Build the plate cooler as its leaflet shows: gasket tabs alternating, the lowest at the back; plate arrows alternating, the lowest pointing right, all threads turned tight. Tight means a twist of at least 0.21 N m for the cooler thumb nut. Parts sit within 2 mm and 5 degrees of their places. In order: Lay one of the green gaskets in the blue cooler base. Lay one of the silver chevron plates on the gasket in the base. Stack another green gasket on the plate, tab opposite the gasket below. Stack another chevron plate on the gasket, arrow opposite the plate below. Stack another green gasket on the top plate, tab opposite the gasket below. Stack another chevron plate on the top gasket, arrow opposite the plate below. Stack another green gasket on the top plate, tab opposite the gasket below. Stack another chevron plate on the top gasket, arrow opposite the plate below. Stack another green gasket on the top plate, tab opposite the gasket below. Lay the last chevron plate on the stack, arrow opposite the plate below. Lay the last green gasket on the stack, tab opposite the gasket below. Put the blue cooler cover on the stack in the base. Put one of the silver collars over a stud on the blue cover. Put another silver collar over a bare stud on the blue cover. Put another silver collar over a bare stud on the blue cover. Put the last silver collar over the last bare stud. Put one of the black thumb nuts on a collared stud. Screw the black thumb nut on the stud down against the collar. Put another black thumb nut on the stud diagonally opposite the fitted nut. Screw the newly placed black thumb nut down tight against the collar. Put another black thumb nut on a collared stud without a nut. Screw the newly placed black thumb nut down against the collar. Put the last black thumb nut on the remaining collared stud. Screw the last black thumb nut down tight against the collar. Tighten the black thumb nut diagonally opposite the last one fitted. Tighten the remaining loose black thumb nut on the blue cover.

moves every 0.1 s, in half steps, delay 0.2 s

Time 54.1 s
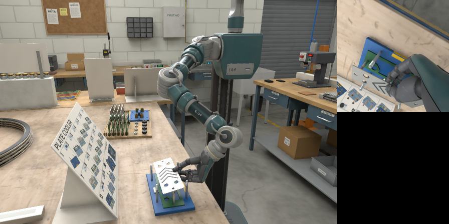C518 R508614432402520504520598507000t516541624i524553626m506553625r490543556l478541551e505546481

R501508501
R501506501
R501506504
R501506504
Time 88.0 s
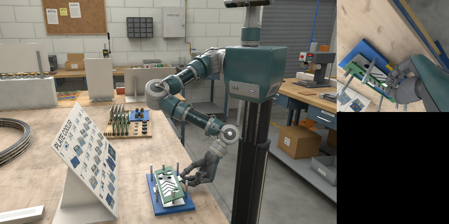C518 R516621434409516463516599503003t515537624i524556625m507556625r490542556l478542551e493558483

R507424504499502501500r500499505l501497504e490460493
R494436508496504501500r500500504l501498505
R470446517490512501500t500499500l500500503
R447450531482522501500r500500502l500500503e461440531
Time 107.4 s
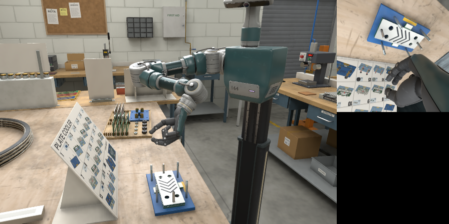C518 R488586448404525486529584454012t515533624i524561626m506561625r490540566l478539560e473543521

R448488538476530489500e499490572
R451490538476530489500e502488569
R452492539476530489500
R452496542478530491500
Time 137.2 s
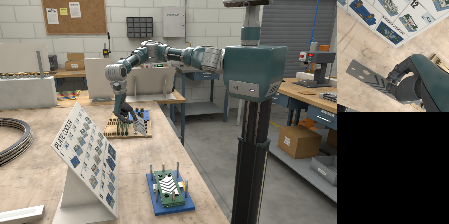C518 R466593501570569517431572495000t515542624i523554625m507554625r490542556l478542551e480522569

R543512397502500479500
R544514398503500480500
R544516398503500480500e488514391
R544518398502498479500e495518389
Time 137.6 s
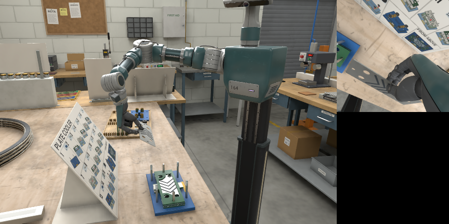C518 R474595479580557519442581496000t515542624i523554625m507554625r490542556l478542551e473521547

R544520398502498479500
R543524400502500479500
R543528400504500477500
R543528402504500477500
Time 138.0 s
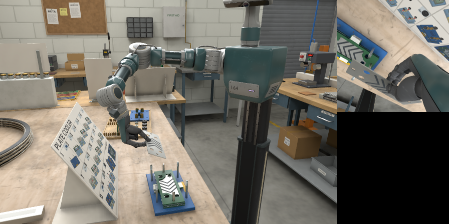C518 R483599458587545521455589498000t515542624i523554625m507554625r490542556l478542551e472525524

R541530407504498477500
R538532418502500479500e547556395
R527532444500500486500
R514526474
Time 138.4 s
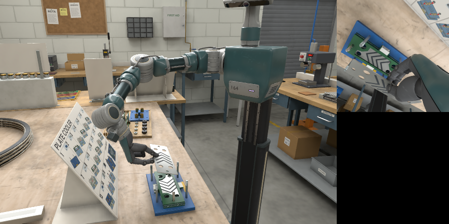C518 R491604437593529523470595500000t515542624i523554625m507554625r490542556l478542551e477536501

R506516495
hold
hold
R503500500
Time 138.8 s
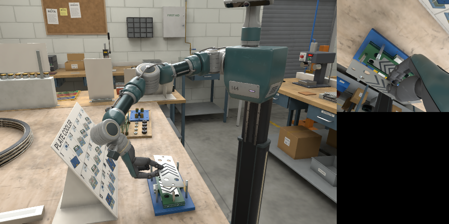C518 R494610429595523523476597501000t515542624i523554625m507554625r490542556l478542551e483542491

R503502500
R504516504497500503500
R505530509494500503500
R505524509t501515494i499492497r500501500
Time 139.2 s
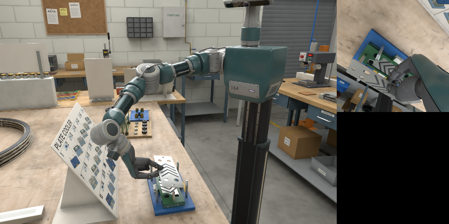C518 R494610429595523523476597501000t515542624i523554625m507554625r490542556l478542551e483543490

hold
hold
hold
hold
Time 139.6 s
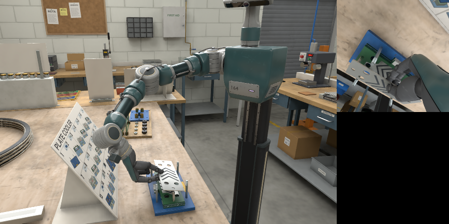C518 R494614430594525522475597498000t515542624i524554625m507554625r490543556l478542551e483545492

R504500504
hold
hold
R504498502
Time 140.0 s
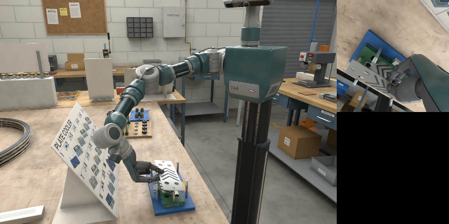C518 R494615431594525522475597498000t515542624i525554625m507554625r490543556l478542551e482545492

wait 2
R504500499501500501500
R503502497503500500500
R504506499503500500500
R504508499
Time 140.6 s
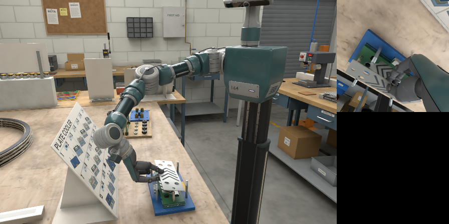C518 R494615431594525522474597499000t515542624i525554625m507554625r490543556l478542551e482544492

R504508502500500503500
R504506502500500506500
R504504502498500507500
R504504502498500507500
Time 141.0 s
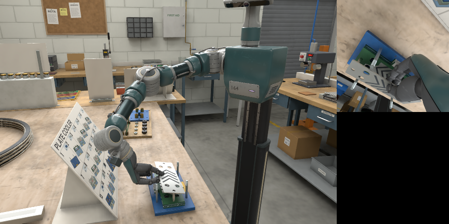C518 R495617430594526523474596499000t515542624i525554625m507554625r490543556l478542551e483546491

R504508502497500508500
R506510500498500510500
R506506500498500507500
hold
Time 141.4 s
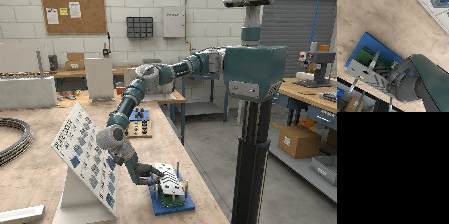C518 R495618431592531522468595498000t515542624i525554625m507554625r490543556l478542551e482544493

hold
Rt501511496i498495498m499493497
R501496501t500504499i499498499m500498499
R493494498t500499500i500501500m500501500
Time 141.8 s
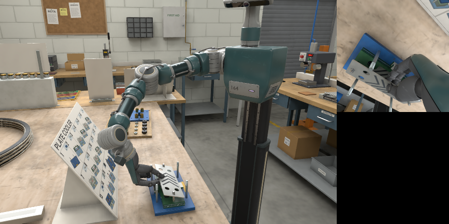C518 R495619430592533522466594497000t515542624i525554625m507554625r490543556l478542551e482544493

R483494497t500499500
R472492493t500499500i500502500m500502500
R466484493t500498500i500502500m500502500
R473456501500500503500t500494500i500505500m500505500r500499501l500499501
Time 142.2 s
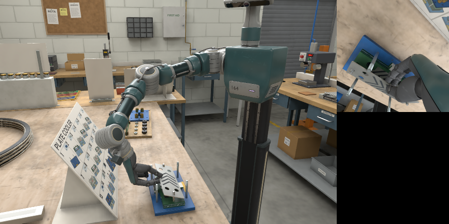C518 R492618430592533522466594497001t515540624i525555626m507556625r490543556l478542551e482544492

R480432513500500506500t500494500r500500503e482452516
R479436545497502514500t500495500r500499504l501498505
R472458575494504522500i499501500r500498507l501499504
R466476598492506527500l501498504
